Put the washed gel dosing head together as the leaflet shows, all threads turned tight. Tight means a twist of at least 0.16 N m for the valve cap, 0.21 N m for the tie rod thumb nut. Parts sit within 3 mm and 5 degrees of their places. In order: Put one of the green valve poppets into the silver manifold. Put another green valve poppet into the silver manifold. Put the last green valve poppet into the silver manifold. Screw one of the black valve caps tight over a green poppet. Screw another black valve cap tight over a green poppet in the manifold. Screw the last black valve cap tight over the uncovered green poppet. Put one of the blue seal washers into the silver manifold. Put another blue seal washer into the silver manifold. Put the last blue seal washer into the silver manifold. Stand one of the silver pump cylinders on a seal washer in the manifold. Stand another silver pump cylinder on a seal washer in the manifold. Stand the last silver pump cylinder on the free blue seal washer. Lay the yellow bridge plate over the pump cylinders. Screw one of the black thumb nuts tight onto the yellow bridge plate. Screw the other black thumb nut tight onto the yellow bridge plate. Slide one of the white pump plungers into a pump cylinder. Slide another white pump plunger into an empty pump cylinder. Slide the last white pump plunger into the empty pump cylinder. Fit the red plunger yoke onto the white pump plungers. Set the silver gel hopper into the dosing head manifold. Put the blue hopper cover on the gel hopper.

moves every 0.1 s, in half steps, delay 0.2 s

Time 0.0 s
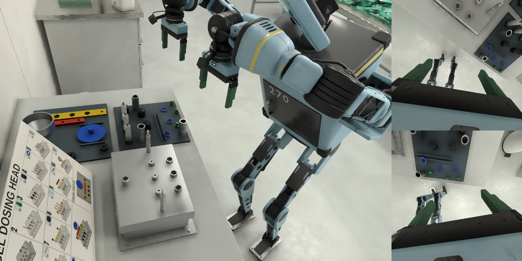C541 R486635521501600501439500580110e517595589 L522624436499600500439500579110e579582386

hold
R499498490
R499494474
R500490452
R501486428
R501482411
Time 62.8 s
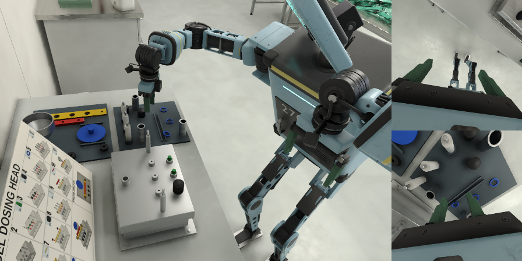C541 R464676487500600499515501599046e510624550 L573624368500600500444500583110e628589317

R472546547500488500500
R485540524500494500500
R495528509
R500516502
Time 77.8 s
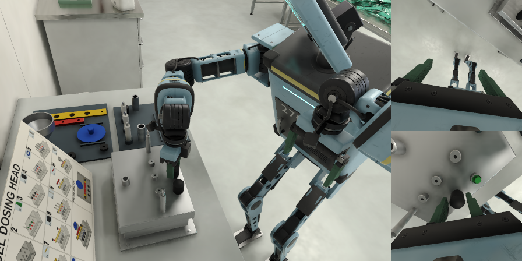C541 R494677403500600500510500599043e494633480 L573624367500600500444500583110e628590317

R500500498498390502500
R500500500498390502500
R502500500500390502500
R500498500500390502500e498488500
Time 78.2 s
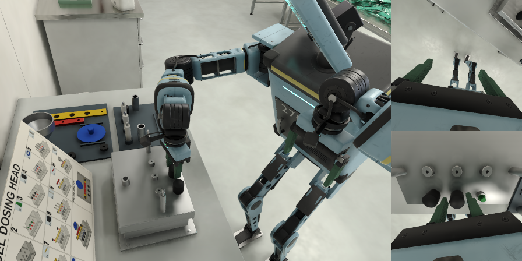C541 R494677403500600500434500575043e493631481 L573624368500600500444500583110e628589317

R500500500500388500500
R500500500500388500500
R500500500500390502500e500490500
R500500500500390502500
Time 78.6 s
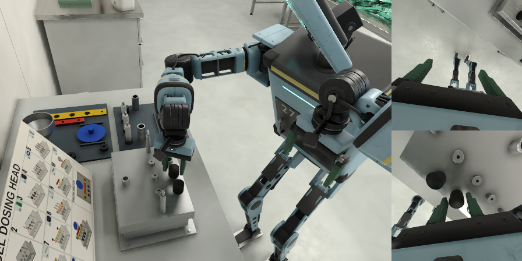C541 R495677403500600500400500502043e493629481 L573624368500600500444500583110e628590317

R500500500498390502500
R500502500500388500500
R500500500500390502500e498490500
R500500498500390502500
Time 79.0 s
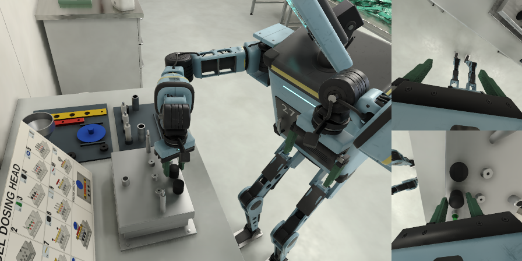C541 R494677403500600500430500428043e493628481 L573624368500600500444500583110e628589317

R500498500498388502500
R500498500498388500500
R500500500500390502500e500492500
R500502500500388502500
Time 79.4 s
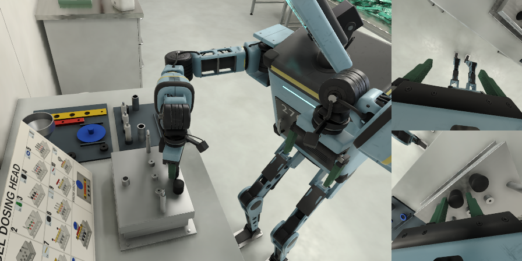C541 R495677403500600500505500400043e493627481 L573624367500600500443500583110e628589317

R500500500500388502500
R500502500500390500500e498492500
R500500500500390500500
R500498500498404502480
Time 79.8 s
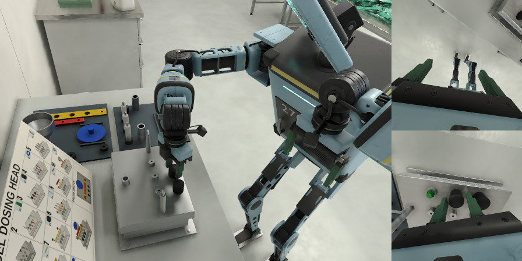C541 R495677403500600500583500444043e493625481 L573624367500600500443500583110e628589317

R500498500498480500500
R500500502500562500500
R500502500502604498500e501498496
R500502500500612498500
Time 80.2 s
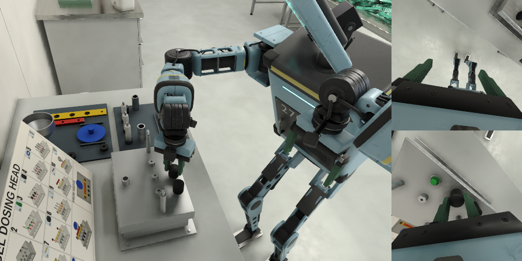C541 R494677403499600500582500442033e493625481 L573624367500600500443500583110e628589317

R502502500500612498500
R502502500500612498500
R502502500500612498500
R502502498501610496500e502506500
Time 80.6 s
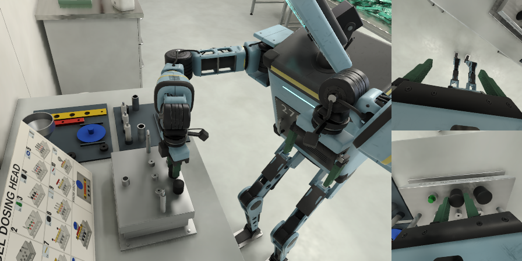C541 R494677404499600500522500402033e493626481 L573624368500600500444500583110e628590317

R502502498501612496500
R502502498501612496500
R502502496500610498500e500504498
R502502496500610498500
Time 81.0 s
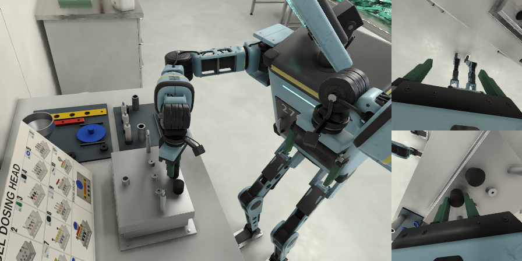C541 R494677404499600500436500424033e493627481 L573624368500600500444500583110e628589317

R501502496501612496500
R501502496501612496500
R501502496498612498500e500504498
R499502496498612498500
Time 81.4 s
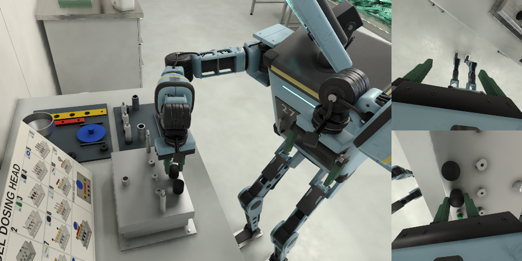C541 R495677404499600501400499496033e493629481 L573624368500600500443500583110e628589317

R499502496498610498500
R499502496498612498500
R497502496498612498500
R497502496498612498500e502506500
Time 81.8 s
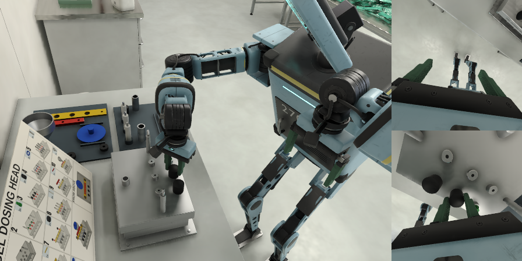C541 R495677404499600501422499562033e493630480 L573624368500600500443500582110e628589317

R497502496498612498500
R496502498498612498500
R496502498498610498500
R496502498498612498500e500508502
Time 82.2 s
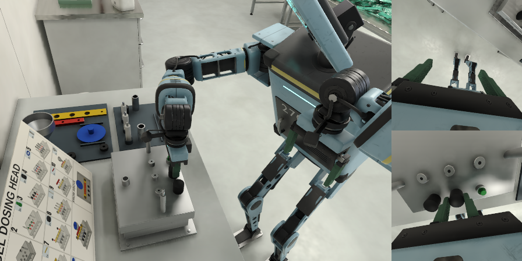C541 R495677404499600501492499600033e494632480 L573624368500600500444500583110e628589317

R496502499498612500500
R496502499498612500500
R496502499500610500500
R496502501500604500500
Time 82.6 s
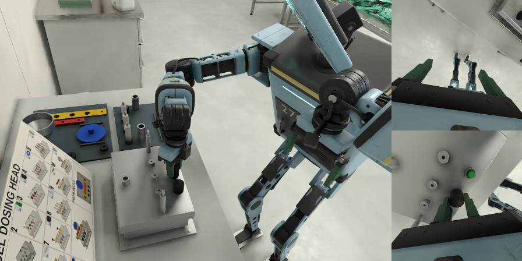C541 R495677403500600500568500573033e494634480 L573624367500600500443500582110e628590317

R496502501500566500500e502504502
R498502502500524500500
hold
hold
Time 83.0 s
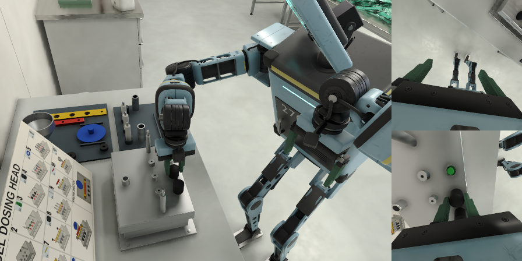C541 R495677403500600500595500532033e495636479 L573624367500600500444500583110e628589317

R500500500
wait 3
R498500502500454500510
R498500502500408500500
R498500502498392500500
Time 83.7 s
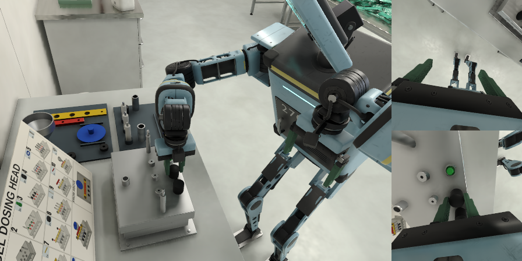C541 R495677403500600500594500535033e495635479 L573624367500600500444500583110e628589317

R500500500498390500500e496486503
R500500500500388502500
R500500500500388502500
R500500498498388502500e498488502
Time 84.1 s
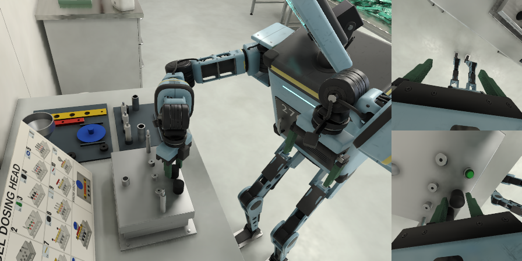C541 R494677403500600500530500595043e494633480 L573624367500600500443500583110e628589317

R500500500500388500500
R500500500500388500500
R500502500500390502500
R500500500498390502500e498488502
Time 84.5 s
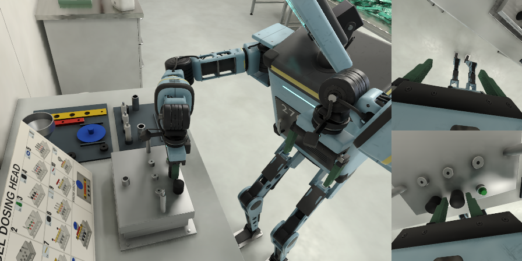C541 R494677403500600500460500591043e494631480 L573624368500600500444500583110e628589317

R500498500500388502500
R500498500500388502500
R502502500500390500500
R500500500500390500500e498490502
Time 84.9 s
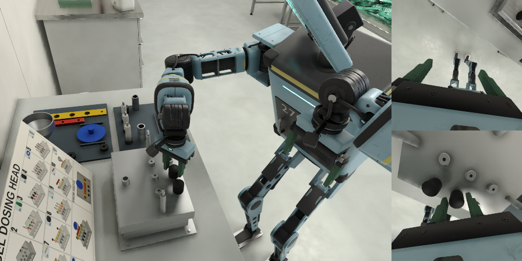C541 R494677403499600500405499532043e493629481 L573624368500600500444500583110e628589317

R500500500500390502500
R500498500498390502500
R500500500498388500500e500492502
R500500500500388502500
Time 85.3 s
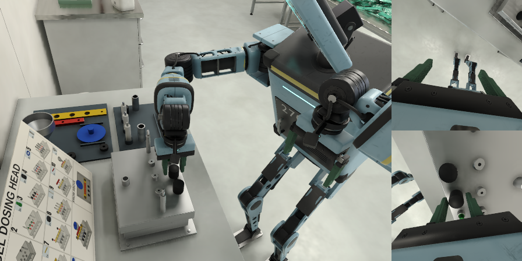C541 R495677403500600500412500453043e493628481 L573624367500600500443500582110e628589317

R500500500500390502500
R500502500500390502500
R500500500500388502500e498490500
R500500500500390502500
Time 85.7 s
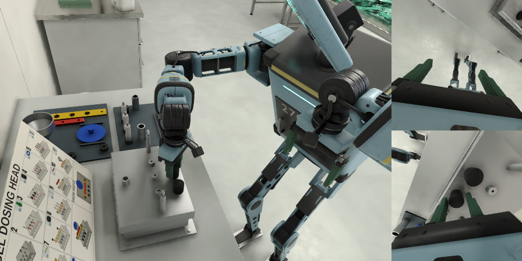C541 R495677403500600500485500401043e493627481 L573624367500600500444500583110e628589317

R500498500498388500500
R500500500500390500500
R500500500500388502500e500492500
R500500500500390502500
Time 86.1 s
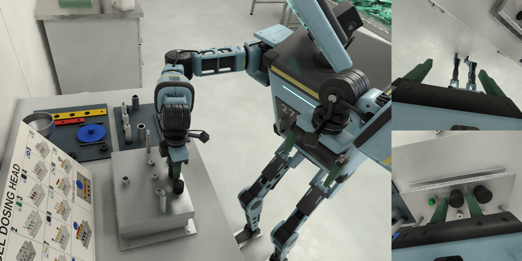C541 R494677403500600500562500422043e493626481 L573624368500600500443500583110e628589317

R500500500498406500481
R500502500500480500500
R498500500500562500500e500500502
R500500500500604500500
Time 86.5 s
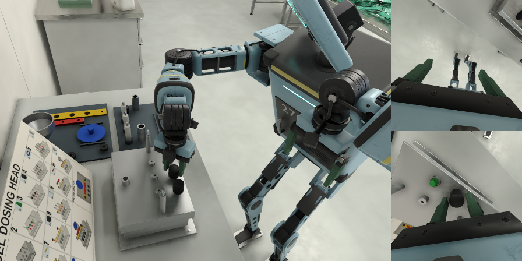C541 R495677403500600500595500470034e493625481 L573624368500600500444500583110e628589317

R500500500500612498500
R500500500500614498500e500502498
R500500498500614498500
R500500498500612498500
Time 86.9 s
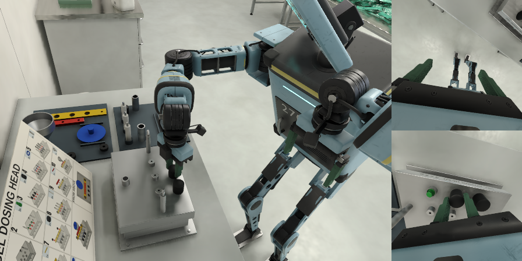C541 R494677404500600500550500413033e493626481 L573624368500600500444500583110e628589317

R500500498500612498500
R500500498500612498500e500502500
R500500498500612498500
R500500498500614498500
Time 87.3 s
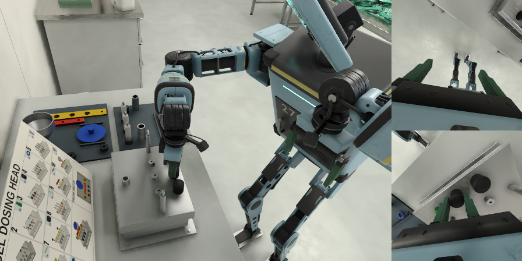C541 R494677404499600500460500408033e493627481 L573624368500600500444500583110e628589317

R500500498500614498500
R500500498501612496500e500504498
R500500498501612496500
R498500498500612498500
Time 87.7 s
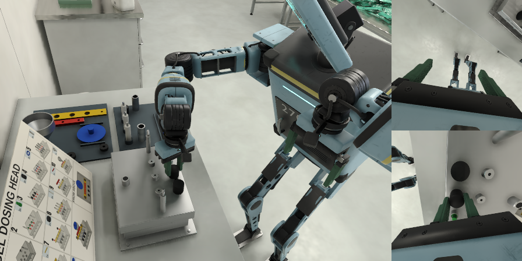C541 R495677404499600500409499460033e493628481 L573624368500600500443500583110e628589317

R498500498500614498500
R498500498501612496500e502506498
R498500498499612496500
R498500498498614498500
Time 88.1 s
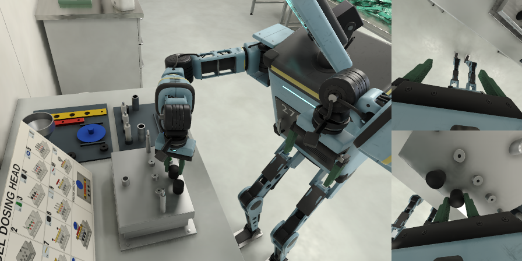C541 R495677404499600501413499549033e493630480 L573624368500600500443500583110e628589317

R498500498498614498500
R498500498498612498500e500506500
R498500498498612498500
R496500498498614498500
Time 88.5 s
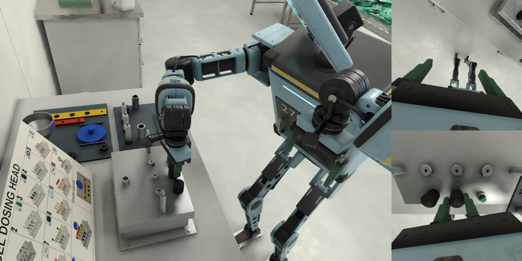C541 R495677404499600501478499598033e494632480 L573624368500600500444500583110e628589317

R496500499498610498500
R496500499498592498500e502506502
R496500499500572500500
R498500500500564500500
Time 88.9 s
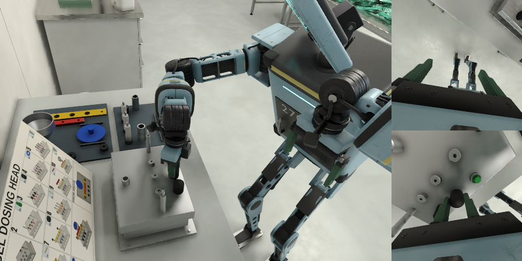C541 R495677403500600500547500589033e494634480 L573624367500600500443500582110e628589317

R498500500500558500500
R498500500500536500500
R498500500500516500500
hold
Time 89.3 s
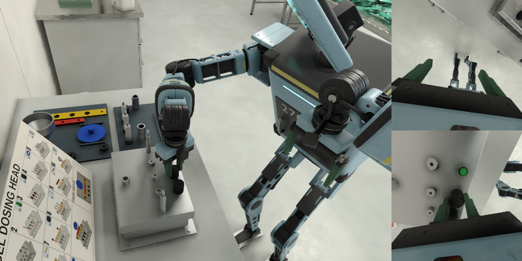C541 R495677403500600500579500561033e495635480 L573624368500600500444500583110e628589317

hold
R498500500500500500511
hold
hold
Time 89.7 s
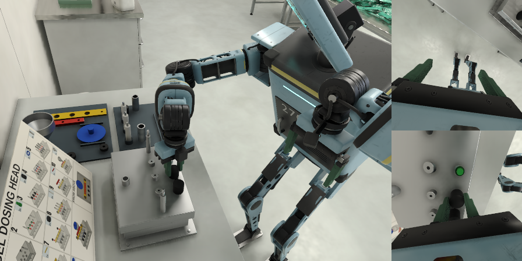C541 R495677403500600500581500559038e495635480 L573624368500600500444500583110e628589317

hold
R500496500
R500478500
R500456502
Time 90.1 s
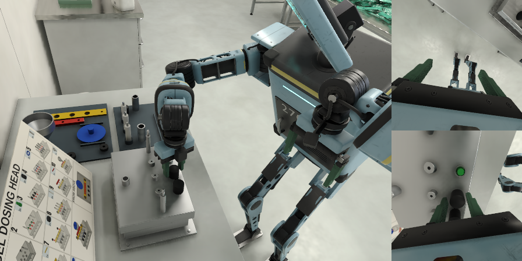C541 R494677403500600500581500559044e495635480 L573624368500600500443500583110e628589317

R497426510500494500500e489448505
R489408521500486500500e485416520
R474408545500474500500e484412542
R463426568500466500500e488426565
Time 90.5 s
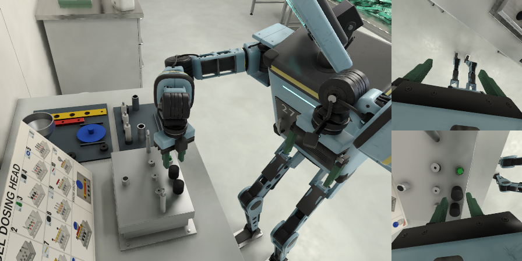C541 R493663406500600500578500562044e493624481 L573624367500600500443500583110e628589317

R453454587500462500500e492456582
R446472594498462500500e496480590
R443488598500462500500
R445492600500462500500
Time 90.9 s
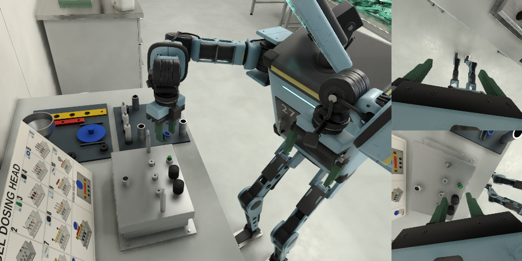C541 R483651423500600500559500581044e491614498 L573624368500600500443500583110e628589317

R445492598500462502500
R443492600502460502500
R443492600502460500500e517498573
R443492598500462500500e519496569
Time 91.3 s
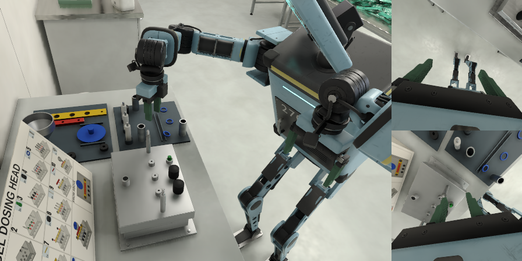C541 R471650444500600500533500594044e493615516 L573624368500600500444500583110e628589317

R443492598500462502500e522496565
R443492600502462502500
R445492600502462500500
R445492598500460500500
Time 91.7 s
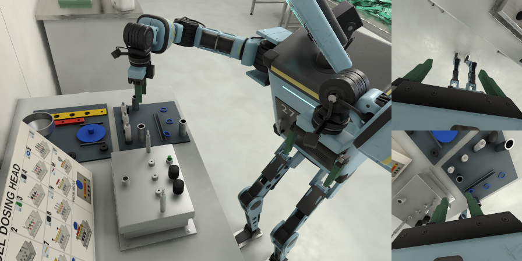C541 R458648468500600500502500600044e497614530 L573624368500600500443500583110e628589317

R443492600500460502500
R443498600502460502503
R448520592502462502500
R451546582500462502500e515508526
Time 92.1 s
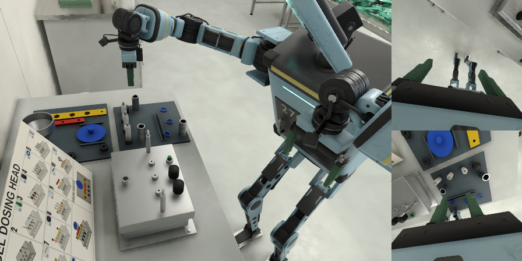C541 R447646487500600500477500597047e501614538 L573624368500600500444500583110e628589317

R462572564500460502500e511510522
R472594547502462502500
R482608530502470500500
R490608519502478500500
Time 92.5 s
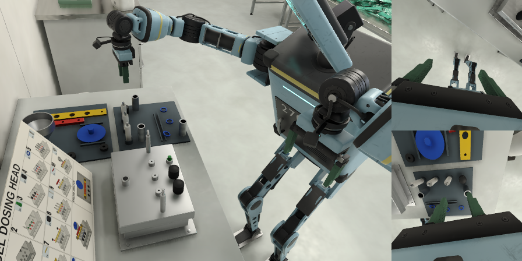C541 R439661501500600500450500587047e503617542 L573624368500600500444500583110e628589317

R495594507500488502500
R498576504
R498554502
R498534500
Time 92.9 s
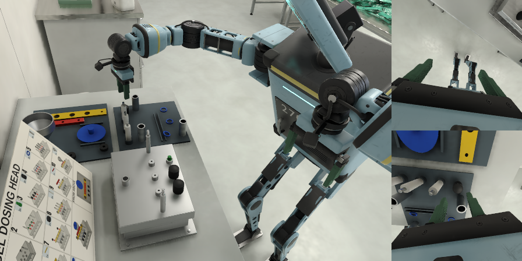C541 R437683504500600500442500581047e504623543 L573624368500600500443500583110e628589317

R500518498
R500508498
hold
R500502500
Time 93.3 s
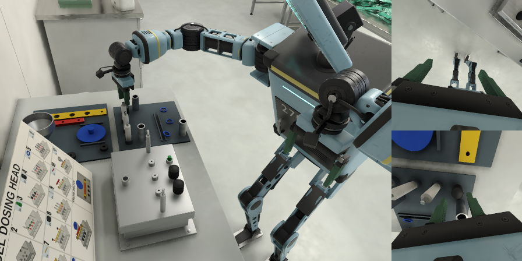C541 R437687504500600500442500581047e504625543 L573624367500600500443500583110e628589317

hold
hold
R500504502500486500500
R500512502500474500500
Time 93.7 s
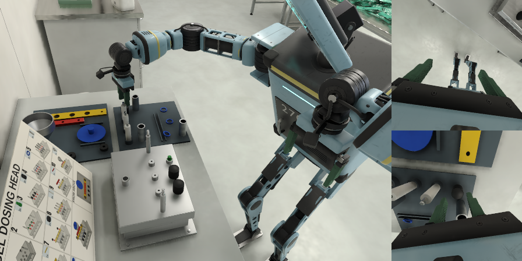C541 R437687504500600500441500581047e504625543 L573624368500600500444500583110e628589317

R500528502500480500500
R500540500500492500500
R500538500
R498526500
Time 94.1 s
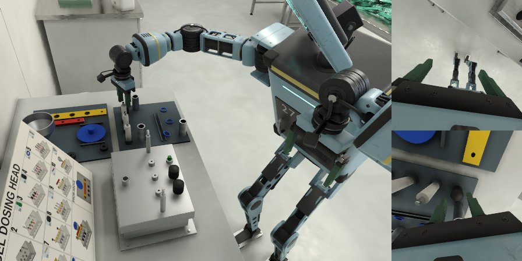C541 R437692504500600500432500573047e504626542 L573624368500600500444500583110e628589317

hold
R500504500
hold
R500500500500500500477
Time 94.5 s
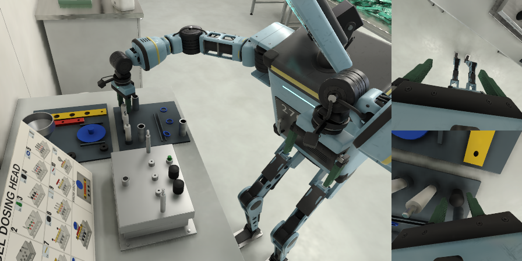C541 R437696504500600500432500573047e504628542 L573624368500600500444500583110e628589317

hold
hold
hold
hold
hold
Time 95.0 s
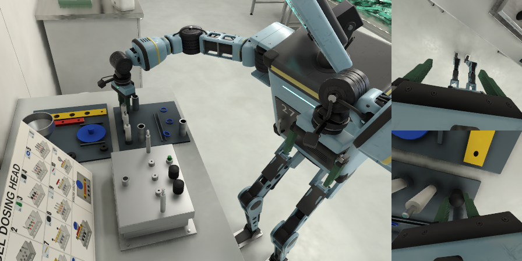C541 R437696504500600500432500573033e504628542 L573624368500600500443500583110e628589317

R502478500e498486502
R502454498
R507426495500496500500
R515408490500490500500
R529400481500478500500
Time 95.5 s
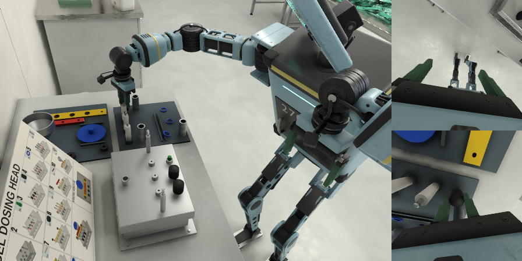C541 R438684503500600500430500571033e504624543 L573624368500600500444500583110e628589317

R542406471500468500500
R558422457502464500500
R569442446502464498500
R578462439500464498500
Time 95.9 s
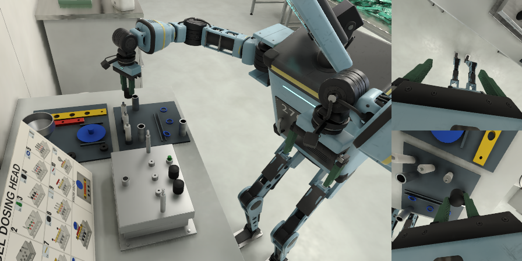C541 R448666496499600500416499554033e506620546 L573624368500600500443500583110e628589317

R585482434498464498500e503488506
R586494428500464498500e498492498
R582498424500464500500
R575500415500464498500
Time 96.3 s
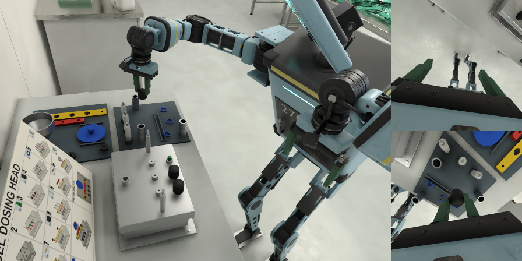C541 R464661484500600500405499532033e507618547 L573624368500600500443500583110e628590317

R568500410500464498500
R559500405500464498500
R551498400498464500500
R542498396498464500500e462498417
